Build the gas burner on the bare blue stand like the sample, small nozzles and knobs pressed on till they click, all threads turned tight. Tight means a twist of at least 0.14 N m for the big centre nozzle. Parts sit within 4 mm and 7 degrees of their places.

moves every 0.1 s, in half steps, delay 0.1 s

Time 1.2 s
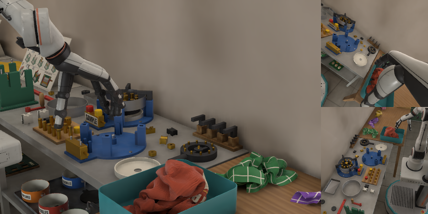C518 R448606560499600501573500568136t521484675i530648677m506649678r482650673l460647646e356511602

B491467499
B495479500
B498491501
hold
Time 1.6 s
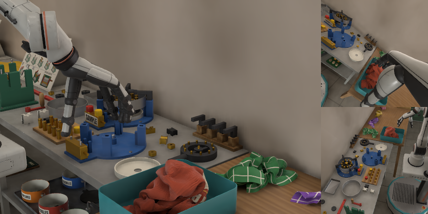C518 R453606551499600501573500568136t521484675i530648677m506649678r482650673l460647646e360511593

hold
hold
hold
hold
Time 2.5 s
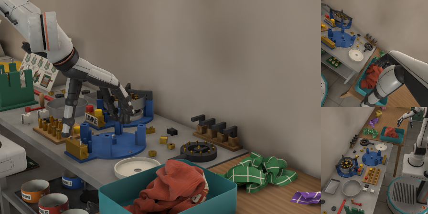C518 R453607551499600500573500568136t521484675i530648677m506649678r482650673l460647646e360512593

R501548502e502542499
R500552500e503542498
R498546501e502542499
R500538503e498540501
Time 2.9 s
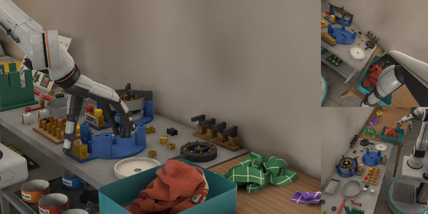C518 R453619551499600500573500568136t521484675i530648677m506649678r482650673l460647646e361523592

R500536503e498540501
R498532501e498540501
R498520501e497534502
hold
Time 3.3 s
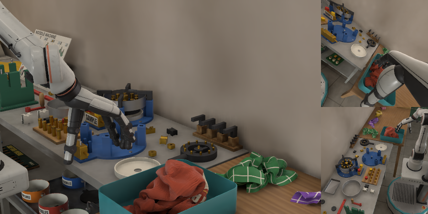C518 R453626551499600501573500568136t521484675i530648677m506649678r482650673l460647646e361531593

hold
hold
hold
hold
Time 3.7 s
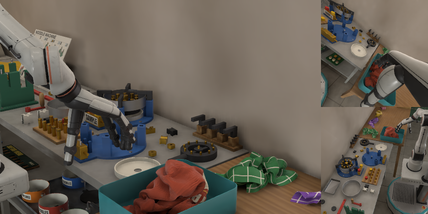C518 R453626551499600500573500568136t521484675i530648677m506649678r482650673l460647646e360531593

hold
Ri501500500r500489502l500498501
Ri502500500m502500500r500447494l502472509
Ri503500500m503500500r502413457l508428497
Rr504429429l510415458
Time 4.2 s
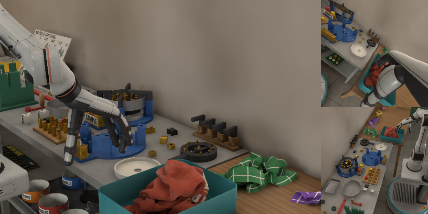C518 R453626551499600500573500568136t521485675i532648677m508649678r483587661l464608655e360531593

Rr502470434l506447433
Rr501496467l502485452
Rl500501479
Rr500500497l501501494
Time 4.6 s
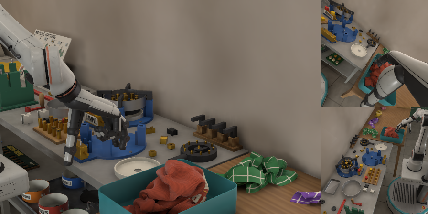C518 R453626551499600500573500568136t521484675i533648677m509649678r485557596l469554590e360531593

R501498509t500505501i501492501m500494500l501501495
R504496524502496499500t500511501i501486501m500489500
R511504546502494496500t500512501i500487500m500488500
R518524571504490495500t500513500i500489500m500488500
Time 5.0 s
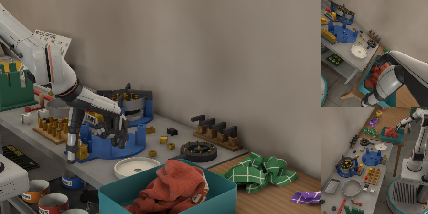C518 R454626556500600501572499570120t522495677i534634678m508639678r485557594l470556585e360531594

R521538585504488495500t500512500i500488500m500488500
R522544590505488494500t500512500i500488500m500488500
R522542590507488493500t500513500i500489500m500488500
R522544590507488493500t500512500i500488500m501488500
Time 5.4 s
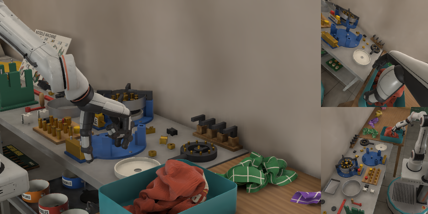C518 R459635575503600505565494576089t522511677i534619678m508623678r486557594l470556585e360531596

R521542588507488493500t500511500i500488500m501488500
R521544588508488494500t500510500i500488500m500488500
R521548585508490494500t500509500i500488500m500488500
R520554584507490493500t500509500i500488500m500488500
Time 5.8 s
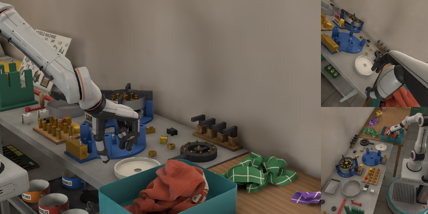C518 R464645594506599510558489581059t522524677i534603678m509607678r486557594l470556585e365532596

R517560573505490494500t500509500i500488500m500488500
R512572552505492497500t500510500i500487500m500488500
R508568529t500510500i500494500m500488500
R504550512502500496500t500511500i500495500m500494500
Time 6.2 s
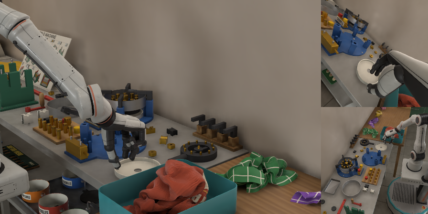C518 R466659606507599512553486584032t522536677i534588678m509591678r485557594l470556585e374534594

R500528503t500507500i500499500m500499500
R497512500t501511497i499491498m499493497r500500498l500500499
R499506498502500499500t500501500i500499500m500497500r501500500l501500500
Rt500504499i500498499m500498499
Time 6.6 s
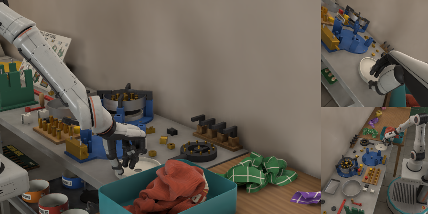C518 R467663606508599513553485583015t522547675i533583677m509584677r486557593l470556584e377535593

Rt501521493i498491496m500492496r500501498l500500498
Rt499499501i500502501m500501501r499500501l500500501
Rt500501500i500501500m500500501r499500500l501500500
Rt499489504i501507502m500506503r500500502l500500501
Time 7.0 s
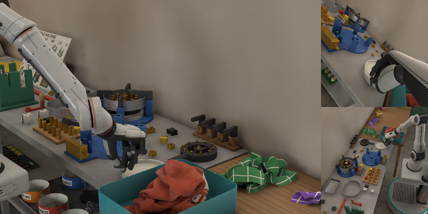C518 R467663606508599513553484583010t522552675i533583677m509583677r486557593l470555584e377535593

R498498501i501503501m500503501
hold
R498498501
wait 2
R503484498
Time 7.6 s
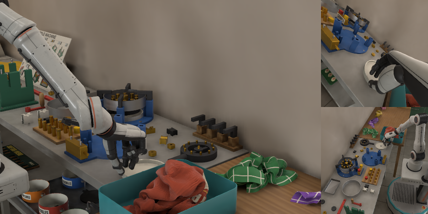C518 R467663606508599513553484583017t521547677i534586678m509586678r486557594l469555585e377535593

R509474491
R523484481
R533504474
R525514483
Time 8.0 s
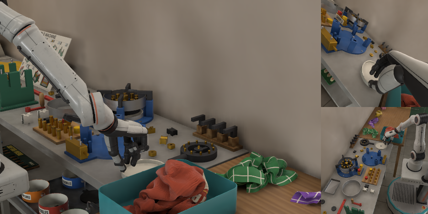C518 R470660604508599513553484583017t521547677i534586678m509586678r486557594l469555585e379536592

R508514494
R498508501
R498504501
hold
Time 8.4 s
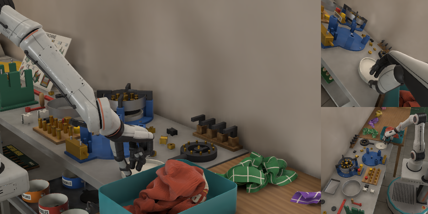C518 R472663602508599513553484583017t521547677i534586678m509586678r486557594l469555585e381537591

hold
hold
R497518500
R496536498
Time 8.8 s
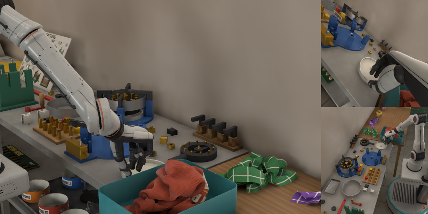C518 R472664602508599513553484583017t521547677i534586678m509586678r486557594l469555585e382537590

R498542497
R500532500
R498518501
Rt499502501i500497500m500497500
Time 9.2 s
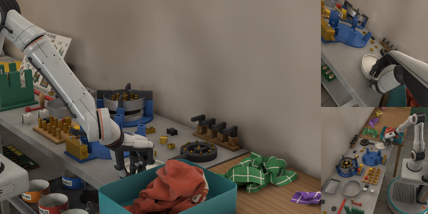C518 R472670601508599513553485583016t522549676i534586678m509586678r486557594l469555585e386539589

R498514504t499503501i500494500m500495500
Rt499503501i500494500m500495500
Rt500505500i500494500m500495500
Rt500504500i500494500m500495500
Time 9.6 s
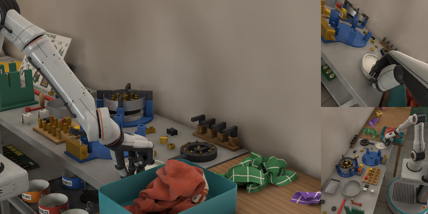C518 R472670601508599513553485583004t522554676i534579679m509581678r486557594l469555585e385539589

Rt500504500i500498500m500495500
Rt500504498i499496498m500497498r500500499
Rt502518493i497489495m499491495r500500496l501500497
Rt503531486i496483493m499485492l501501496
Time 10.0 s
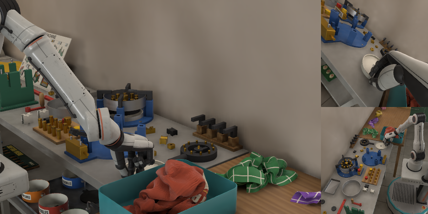C518 R472670601508599513553485583001t522556676i534577678m509578678r486557593l469556584e385539589

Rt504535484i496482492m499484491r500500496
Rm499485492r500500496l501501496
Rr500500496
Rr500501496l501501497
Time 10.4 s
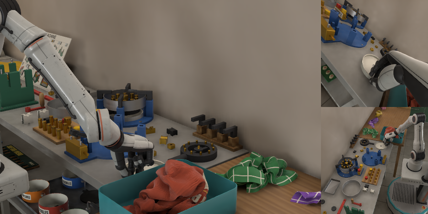C518 R472670602508599514553484583000t522557675i534576678m510577677r486557587l470557578e386539589

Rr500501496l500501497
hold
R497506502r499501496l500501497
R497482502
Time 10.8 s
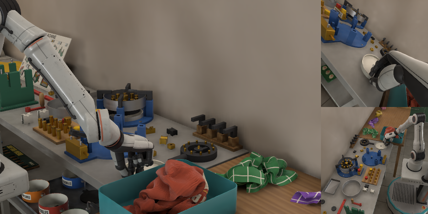C518 R472670602508599514553484583000t522557675i534576678m510577677r486558583l470558575e386539589

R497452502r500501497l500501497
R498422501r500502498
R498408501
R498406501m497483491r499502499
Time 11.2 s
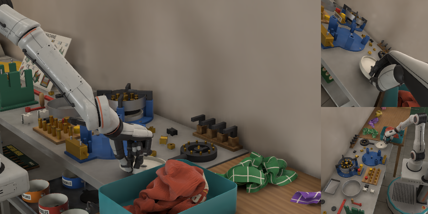C518 R472656602508599513553484583000t522558675i535576678m510578678r486560580l469559572e377535592

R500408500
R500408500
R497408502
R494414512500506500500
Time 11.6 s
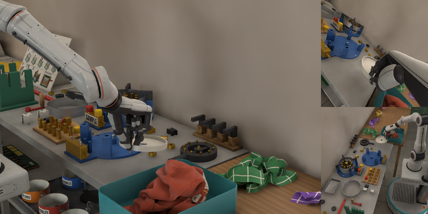C518 R472639602509599513553485583000t521558675i534576678m507578678r485561579l469559572e369533595

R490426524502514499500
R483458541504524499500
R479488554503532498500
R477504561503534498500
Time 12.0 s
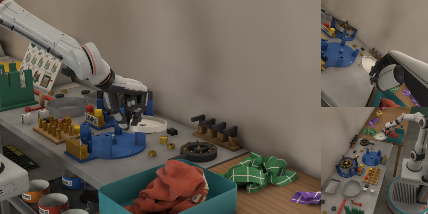C518 R470627608510599513564484575000t521558675i534576678m507578678r485561579l469559572e357530600

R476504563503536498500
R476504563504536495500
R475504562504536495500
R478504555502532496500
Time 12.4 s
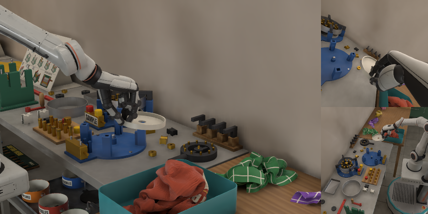C518 R465629623515598510583482553000t521558675i534576678m507578678r485561579l469559572e335531604

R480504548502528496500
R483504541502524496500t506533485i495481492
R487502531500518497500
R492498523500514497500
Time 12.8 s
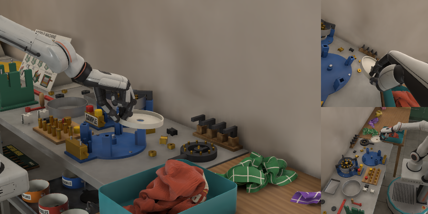C518 R461630631518598508590480538000t521558675i534577678m507578678r485561579l469559572e327533601

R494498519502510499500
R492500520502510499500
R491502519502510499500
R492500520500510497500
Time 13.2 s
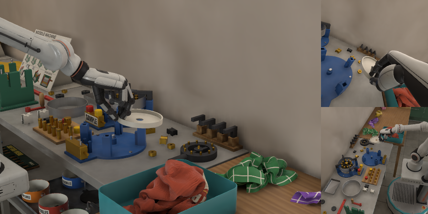C518 R460630635520598506593479529000t521558675i534577678m507578678r485561579l469559572e324534597

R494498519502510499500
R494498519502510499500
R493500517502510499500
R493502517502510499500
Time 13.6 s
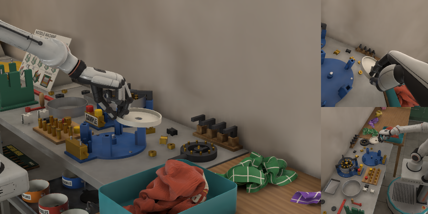C518 R458630639521598505595478522000t521558675i534577678m507578678r485561579l469559572e324535594

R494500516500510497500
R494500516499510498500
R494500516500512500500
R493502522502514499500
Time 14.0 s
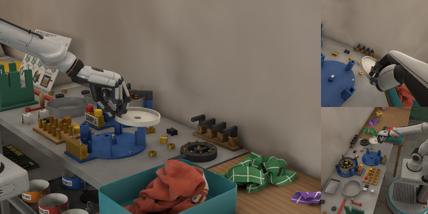C518 R457631642522598503596478516000t521558675i534577678m507578678r485561579l469559572e325535592

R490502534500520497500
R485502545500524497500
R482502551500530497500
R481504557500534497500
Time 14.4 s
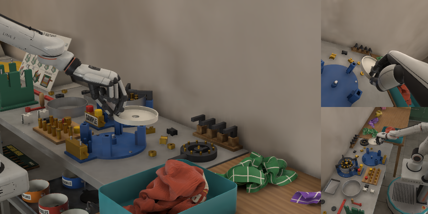C518 R454631650524597500597476500000t521558675i534577678m507578678r485561579l469559572e330534589

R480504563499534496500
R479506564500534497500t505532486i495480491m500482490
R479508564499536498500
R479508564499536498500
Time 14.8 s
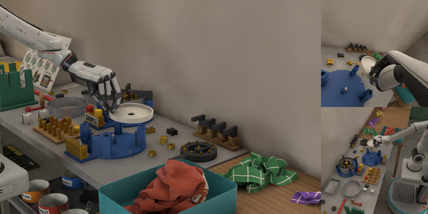C518 R450632665526596493592473471000t521557675i535576678m508578678r485561579l469559572e348530600

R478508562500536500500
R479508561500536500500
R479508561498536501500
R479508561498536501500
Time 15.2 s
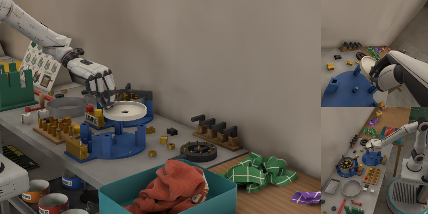C518 R445633678525596485580471448000t521557675i535576678m508578678r485561579l469559572e358532619

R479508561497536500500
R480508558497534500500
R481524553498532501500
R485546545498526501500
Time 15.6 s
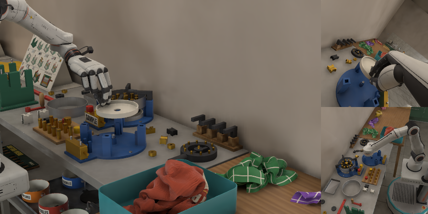C518 R440636691522595477563468429000t521557675i535576678m508578678r485561579l469559572e365540639

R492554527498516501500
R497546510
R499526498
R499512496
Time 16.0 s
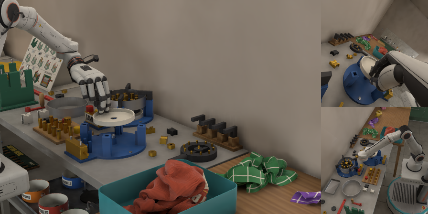C518 R439646694520595475558468425000t521557675i535576678m508578678r485561579l469559572e369545648

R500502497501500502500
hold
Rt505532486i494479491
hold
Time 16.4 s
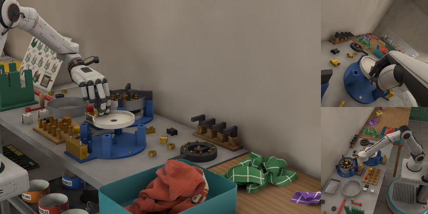C518 R439646695519595475558469425000t521557675i535576678m508578678r485561579l469559572e369545648

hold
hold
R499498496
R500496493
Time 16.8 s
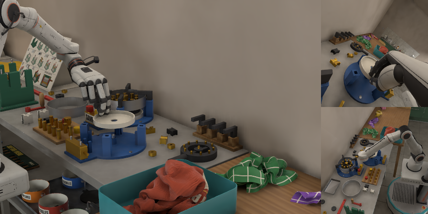C518 R439646694519595475558469425000t521557675i535575678m508578678r485561579l469559572e369545648

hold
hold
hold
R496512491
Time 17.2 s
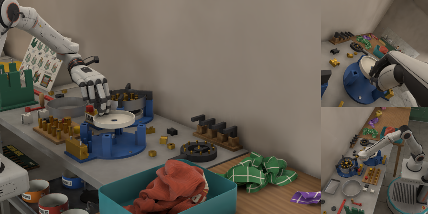C518 R439646694519595475558469425000t521557675i535575678m508578678r485561579l469559572e369545648

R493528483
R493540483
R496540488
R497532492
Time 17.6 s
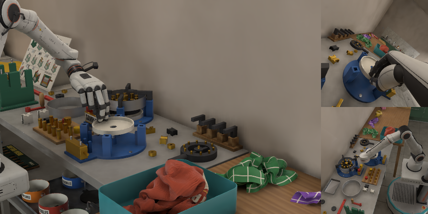C518 R438654691519595475558469425000t521557675i535575678m508578678r485561579l469559572e369546649

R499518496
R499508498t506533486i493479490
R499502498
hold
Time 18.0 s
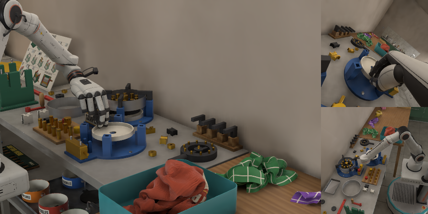C518 R438657691519595475558469425000t521557675i534576678m508577678r485561579l469559572e370547650

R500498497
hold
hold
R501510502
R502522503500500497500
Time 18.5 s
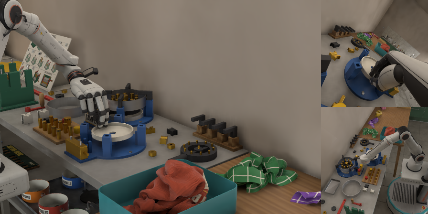C518 R438658691519595476558469425000t521557675i533576678m508577678r485561579l469559572e370547651

R501530502
R500528500
R499528498
R499526498
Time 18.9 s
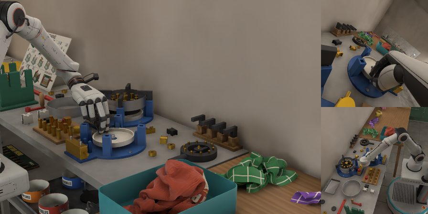C518 R439665692520595476558468425000t521557675i533576678m508577678r485561579l469559572e371550654

R499516498
R500506497
R499504496
hold
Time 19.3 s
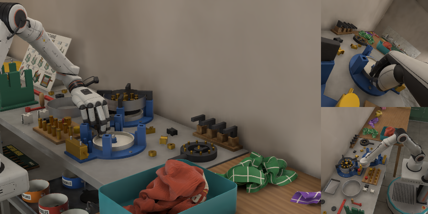C518 R438667692520595476558469425000t521558675i533576678m508578678r485561579l469559572e372551655

hold
Rt503516494i498489495m500491495
Rt500499500i500499500m500499500
Ri500501500m500501500
Rt500498500i499501500m499501500
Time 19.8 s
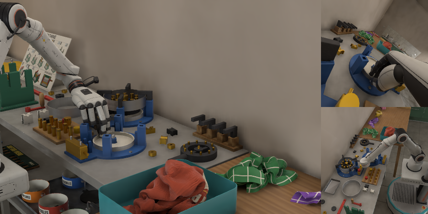C518 R439667692520595476558469425001t521557675i534578679m509580679r485561579l469559572e372551655

Rt500497500i499501499m500501499
Rt500496500i500501499m500501499
Rt500494501i500502499m500502499
Rt500493501m500502499
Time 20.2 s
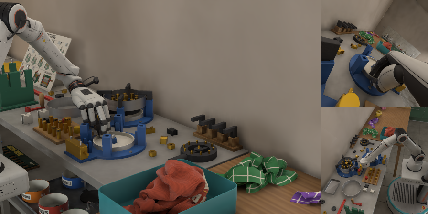C518 R439667692520595476558468425003t521556674i534580678m508582678r485561579l469559572e372551655

R500490497501500502500t500493502m500501500
R500468497t500493502r501500500l499500500
R490448502501494502500t500489502i500508501m500506501r501498506l500498505
R471442511503484500500t500494500r501498505l500498504
